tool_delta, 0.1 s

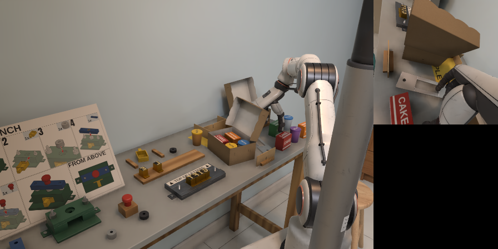R 360 602 1284, 19 98 0, -98 19 4, 60, tips 21 11 177, 21 122 178, 9 62 106, -15 57 94, -30 55 84. Base. Camera 649, 0 41 91, 100 0 0

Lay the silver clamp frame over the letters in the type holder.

R502504497499501498487t500510499i500489497m500500500r500500500l500500500
